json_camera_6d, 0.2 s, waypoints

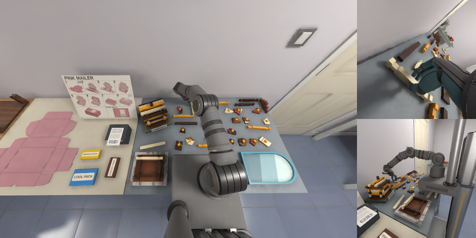R 110 -108 914, 0 53 85, 100 -5 3, 18, tips 13 24 104, 18 55 105, 3 55 105. Base. Head 0 58. Camera 745, 0 -53 -85
{"arm": {"position": [0.110, -0.108, 0.914], "rotation": [-0.059, -0.845, 0.531, 0.998, -0.050, 0.030], "gripper": 0.018, "thumb": [0.013, 0.024, 0.104], "index": [0.018, 0.055, 0.105], "middle": [0.003, 0.055, 0.105]}, "base": [0.000, 0.000, 0.000], "head": [0.000, 1.014]}

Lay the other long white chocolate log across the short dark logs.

{"arm": {"position": [0.110, -0.105, 0.918], "rotation": [-0.059, -0.846, 0.530, 0.998, -0.051, 0.031], "gripper": 0.011, "thumb": [0.013, 0.028, 0.104], "index": [0.018, 0.051, 0.105], "middle": [0.003, 0.050, 0.105]}, "base": [0.000, 0.000, 0.000], "head": [0.000, 1.013]}
